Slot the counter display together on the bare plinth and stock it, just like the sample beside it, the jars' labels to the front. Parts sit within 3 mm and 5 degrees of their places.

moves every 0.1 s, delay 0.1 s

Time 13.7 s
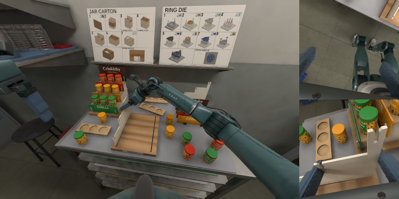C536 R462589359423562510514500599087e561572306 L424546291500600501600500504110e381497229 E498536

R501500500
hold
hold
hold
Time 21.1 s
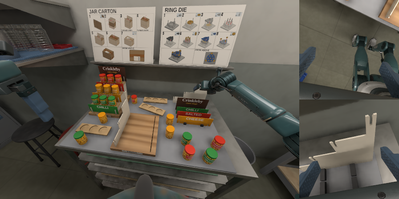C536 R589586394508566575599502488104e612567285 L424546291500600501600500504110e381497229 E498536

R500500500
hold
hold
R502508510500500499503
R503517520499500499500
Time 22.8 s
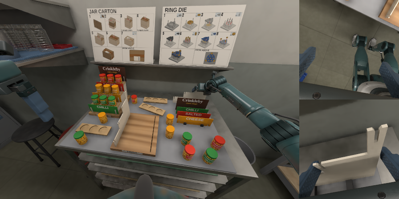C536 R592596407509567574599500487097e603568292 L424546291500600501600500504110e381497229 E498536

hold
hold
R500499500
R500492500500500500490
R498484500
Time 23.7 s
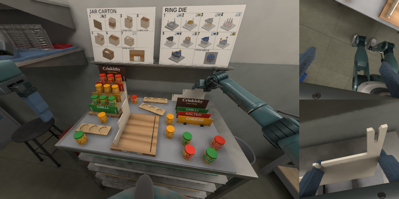C536 R587588406504567574600500494087e603566293 L424546291500600501600500504110e381497229 E498536

R441497492501478501500
R441498490501477501500
R442499488502476501500
R443499485502476501500
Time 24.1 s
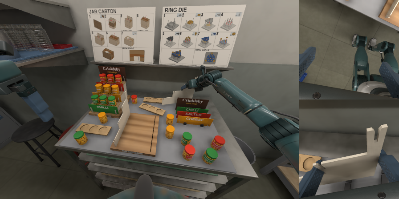C536 R563586402480566573597501526087e601568294 L424546291500600501600500504110e381497229 E498536

R446499479501476501500
R449499472501475501500
R454500465500474501500
R457500460499474501500
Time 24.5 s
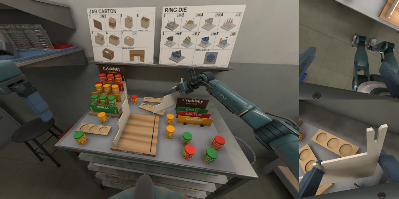C536 R539586392454564562580500559087e599570294 L424546291500600501600500504110e381497229 E498536

R460499458500475501500
R461500457500475501500
R462500456499475501500
R463501457499475501500
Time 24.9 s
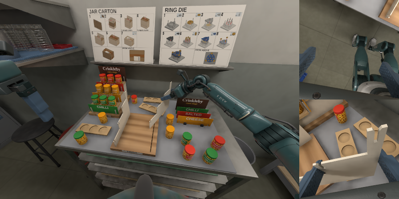C536 R521586374434563540552500585087e599573293 L424546291500600501600500504110e381497229 E498536

R467503461500477501500
R473505468500481501500
R482508479500488501500
R490510488499493501500
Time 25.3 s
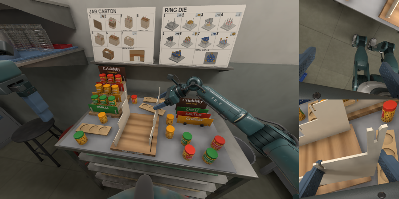C536 R506587357423562515520501598087e596575294 L424546291500600501600500504110e381497229 E498536

R496507494
R499502499
hold
hold
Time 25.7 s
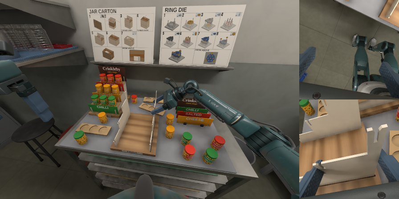C536 R504590353422562510514502599087e595577294 L424546291500600501600500504110e381497229 E498536

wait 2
R501501501
R501502501501499500500
R501503500
R500502500500500500500
R500502500
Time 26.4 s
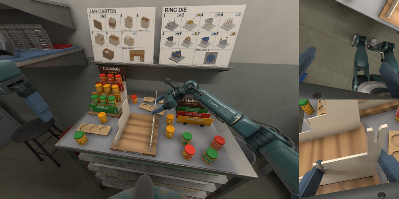C536 R504591354422562510513501599087e595577293 L424546291500600501600500504110e381497229 E498536

R500503501
R500500500
R500501500
hold
hold
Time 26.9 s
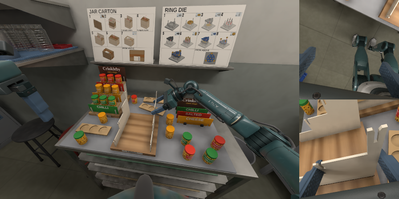C536 R504591354422562510514501599087e595578293 L424546291500600501600500504110e381497229 E498536

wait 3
R500502499
R501501499
R501501499
R501501499
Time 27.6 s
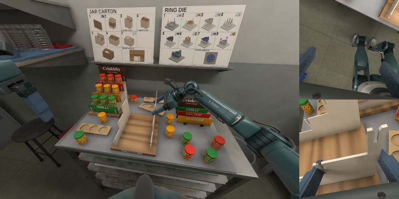C536 R504591353422562510514501599087e595578293 L424546291500600501600500504110e381497229 E498536

R501500499
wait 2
R501500500
R501501502499500499500
R500502503499500498500
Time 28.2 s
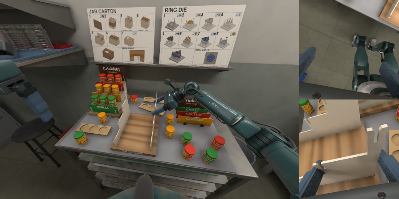C536 R504591353422561510514501599087e595578293 L424546291500600501600500504110e381497229 E498536

R500503502
R500504500
R500505499501500498500
R499505498501500497500
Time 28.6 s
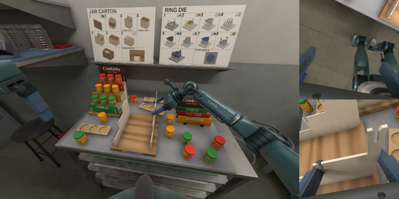C536 R504592354423563510514502599087e595578293 L424546291500600501600500504110e381497229 E498536

R498505499501500497500
R498505499501500497500
R499503499
hold
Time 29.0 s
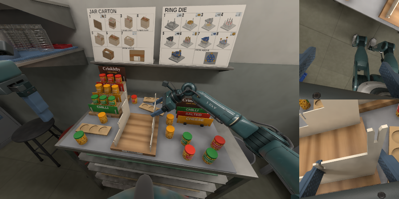C536 R503594353425565511514499599087e594578294 L424546291500600501600500504110e381497229 E498536

hold
R500501500500500500517
hold
hold
hold
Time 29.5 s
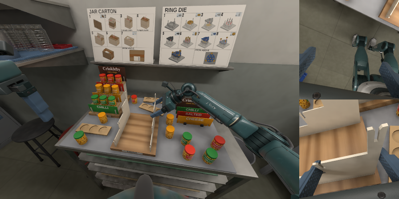C536 R503595353425565511514499599098e594578294 L424546291500600501600500504110e381497229 E498536

hold
hold
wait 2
R503497499
R510491498
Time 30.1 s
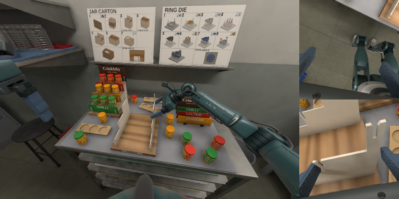C536 R503595353425565511514499599104e594578294 L424546291500600501600500504110e381497229 E498536

R516486498
R518483498
R515486498499500499500
R508493499
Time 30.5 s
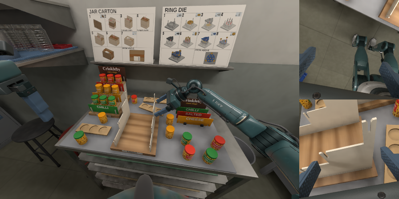C536 R509589352425565511514499599104e598575292 L424546291500600501600500504110e381497229 E498536

hold
hold
R515504505499500494460
R532507511498500488460
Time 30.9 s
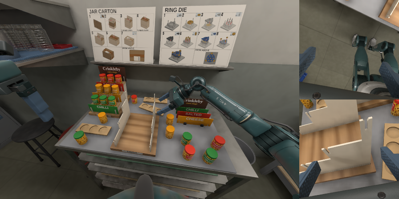C536 R511588352426566511514500599104e600574292 L424546291500600501600500504110e381497229 E498536

R544509516497500483460
R550512518497499479460
R552512519497499477460
R553512518497500476460
